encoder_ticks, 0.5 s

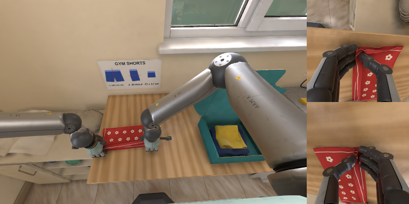R joints 93 3 -128 107 -54 -19 10, 433 -11 25, 21 1 -98, -98 0 -21, 6, tips 0 -13 145, 23 11 146, 0 11 146, -23 11 147. L joints 87 53 -124 121 -53 -30 -28, 418 260 25, 20 0 -98, 98 3 20, 5, tips 0 12 145, 23 -10 146, 0 -11 147, -23 -10 147. Torso joints 829. Base. Camera 133 -3 714, 66 -4 -75, -6 -100 0
3108,2087,590,3264,1432,1831,2163,6,0,-13,145,23,11,146,0,11,146,-23,11,147,3042,2656,634,3430,1447,1711,1732,5,0,12,145,23,-10,146,0,-11,147,-23,-10,147,829,0,0,2048

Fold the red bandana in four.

3116,2098,600,3275,1428,1858,2161,16,0,-19,145,23,17,147,0,17,146,-23,17,147,3062,2649,627,3434,1426,1742,1752,16,0,19,145,23,-17,146,0,-18,147,-23,-18,146,831,0,0,2048
